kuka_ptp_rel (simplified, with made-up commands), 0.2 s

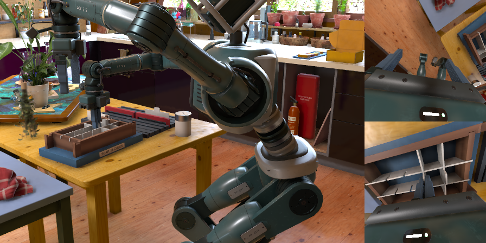R joints 87 43 -89 89 -92 90 81, 511 -225 85, 0 0 -100, -58 -82 0, 2. L joints 133 33 -114 81 124 -98 42, 482 196 330, 0 0 -100, 0 -100 0, 110. Torso joints 167. Base. Camera 184 1298 564, 0 -96 -29, -100 0 0

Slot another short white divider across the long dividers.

R: PTP_REL {A1 0.03, A2 0.02, A3 0.02, A4 0.09, A5 -0.03, A6 -0.02, A7 0.07}
R: GRIP(18.3)
L: PTP_REL {A1 0.04, A2 0.05, A3 0.01, A4 0.06, A5 0.00, A6 0.00, A7 0.02}
